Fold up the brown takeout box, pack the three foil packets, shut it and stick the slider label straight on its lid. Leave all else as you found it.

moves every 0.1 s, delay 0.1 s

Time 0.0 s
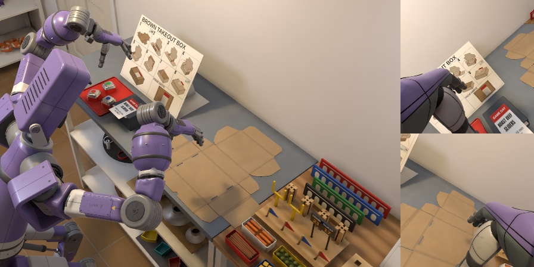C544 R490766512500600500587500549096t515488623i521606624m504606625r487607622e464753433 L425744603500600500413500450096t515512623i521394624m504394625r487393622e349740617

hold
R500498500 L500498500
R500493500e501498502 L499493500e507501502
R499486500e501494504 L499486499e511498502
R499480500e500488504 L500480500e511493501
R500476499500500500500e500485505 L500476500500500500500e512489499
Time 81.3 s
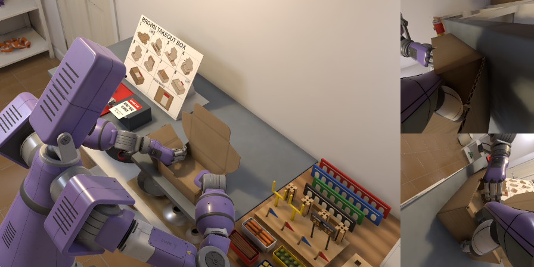C544 R516810498540588527436505577016t515543623i521575624m504573624r488571621e509762395 L488806542570537561437490577000t516458624i524445626m504448625r487450622e369775548

R503501500500496511500
R503501501501496512500t503529484i499485497m501493498r500495499
R503501501501497511500
R501500501501498507500
Lt498470485i496520490
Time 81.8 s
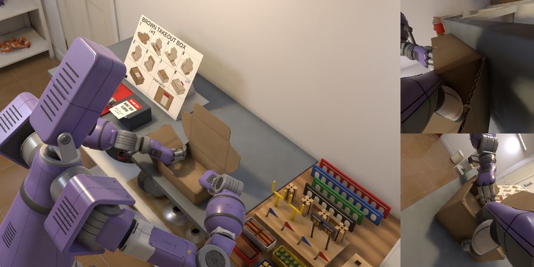C544 R517811498520593530432491573012t515545622i521573625m504573624r487571621e509762397 L488806542570537561437490577000t516458624i524445626m504448625r487450622e369775548

Rt503526486m500494499
hold
hold
R498501503499503493500 Li499521489r501505498
R496501503498505486500
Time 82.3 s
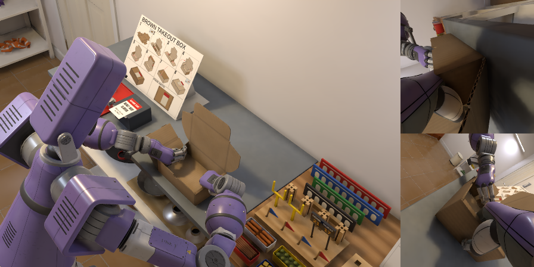C544 R517811497520593530432491573010t515547622i520571624m504571624r487570621e509762397 L488806542570538561437490577000t515458624i520445625m503447625r487449622e369775548

R495501503498506483500i500489498
R495501503498505485500r500498500
R498501503499502494500i500490498r500499500
R500501502501499505500
R501500501501497510500m500497499r500501500
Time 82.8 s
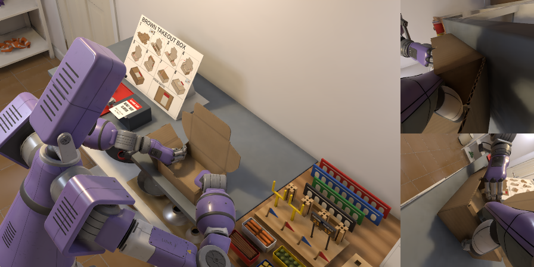C544 R517811498538589526436504577009t515546622i521570624m504570624r487569621e509761395 L488806542570537561437490577000t515458624i523446625m504448625r487450622e369775548

R501500502501496511500t504528485i500489497m500495499r500496499
R501500502501496512500t504527486 L500508503
R501499502502496512500
R500499503t503524487i500490498m500495499r500496499
R500499503501499503500
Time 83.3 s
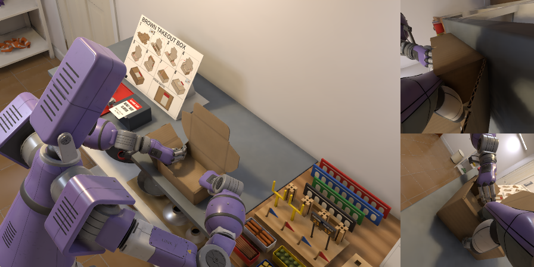C544 R517811497520593530432491573004t516550622i521569624m504569624r487569621e509761396 L488806542570537562437490577000t515458624i523446625m504448624r487450622e369775548

hold
Ri499489497
R499500503500500499500
R499500502502501496500e501496497
R499500502504502493500
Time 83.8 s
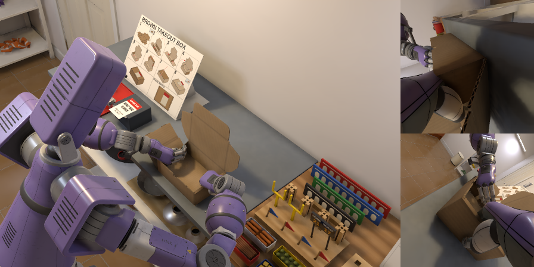C544 R517811497521593531432491572004t515550622i521568624m504569624r487569621e509761396 L488806542570537562437490577000t516458624i523446625m504448624r487450622e369775548

R499501501506502489500
R500502500507503486500r501495499
R501502500508503484500
R501503500508503484500t502522488m500494498
R502505501509502487500
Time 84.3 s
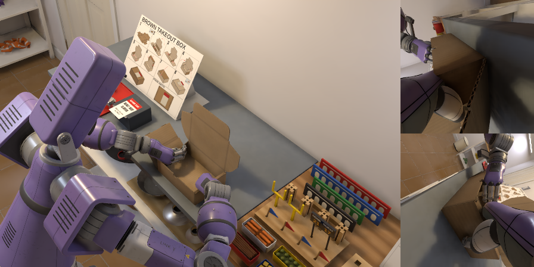C544 R518811497544580540434500575004t516551622i521569624m504570625r488570621e507761390 L488806542569537562437490577000t516458624i523446625m504448624r487450622e369775548

R503507502509501489500
R504509502507500491500
R503512501506500492500
R503516500505500493500t502525486i499488497m500493498r500496499
R503519500505500492500
